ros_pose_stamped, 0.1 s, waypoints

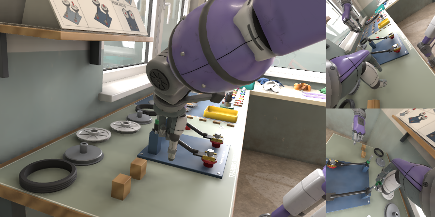R 457 -76 186, 0 1 -100, 50 86 1, 8, tips 15 33 125, 24 57 126, 6 57 125, -10 43 56. L 366 230 101, 0 0 -100, -25 97 0, 17, tips 16 -24 124, 15 -70 126, 6 -43 74, -10 -40 66. Base. Camera 231 756 349, 29 -92 -27, -94 -33 10
right_pose: {position: {x: 0.4569, y: -0.0763, z: 0.1860}, orientation: {x: -0.260, y: -0.965, z: -0.004, w: 0.002}}
right_gripper: {position: 0.0084}
right_thumb: {thumb_x: 0.0149, thumb_y: 0.0334, thumb_z: 0.1246}
right_index: {index_x: 0.0245, index_y: 0.0566, index_z: 0.1263}
right_middle: {middle_x: 0.0065, middle_y: 0.0570, middle_z: 0.1251}
right_ring: {ring_x: -0.0102, ring_y: 0.0431, ring_z: 0.0560}
left_pose: {position: {x: 0.3656, y: 0.2298, z: 0.1011}, orientation: {x: 0.127, y: -0.992, z: 0.002, w: 0.000}}
left_gripper: {position: 0.0169}
left_thumb: {thumb_x: 0.0156, thumb_y: -0.0244, thumb_z: 0.1241}
left_index: {index_x: 0.0155, index_y: -0.0696, index_z: 0.1258}
left_middle: {middle_x: 0.0062, middle_y: -0.0429, middle_z: 0.0742}
left_ring: {ring_x: -0.0100, ring_y: -0.0402, ring_z: 0.0657}
base: {forward: 0.0000, left: 0.0000, turn_left: 0.000}

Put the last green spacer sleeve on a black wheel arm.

right_pose: {position: {x: 0.4566, y: -0.0750, z: 0.1807}, orientation: {x: -0.260, y: -0.966, z: -0.001, w: 0.002}}
right_gripper: {position: 0.0001}
right_thumb: {thumb_x: 0.0180, thumb_y: 0.0450, thumb_z: 0.1216}
right_index: {index_x: 0.0220, index_y: 0.0478, index_z: 0.1230}
right_middle: {middle_x: 0.0062, middle_y: 0.0520, middle_z: 0.1229}
left_pose: {position: {x: 0.3658, y: 0.2299, z: 0.1006}, orientation: {x: 0.125, y: -0.992, z: 0.001, w: -0.002}}
left_gripper: {position: 0.0168}
left_thumb: {thumb_x: 0.0159, thumb_y: -0.0239, thumb_z: 0.1240}
left_index: {index_x: 0.0154, index_y: -0.0694, index_z: 0.1258}
left_middle: {middle_x: 0.0061, middle_y: -0.0431, middle_z: 0.0744}
left_ring: {ring_x: -0.0099, ring_y: -0.0402, ring_z: 0.0658}
base: {forward: -0.0002, left: 0.0000, turn_left: 0.000}
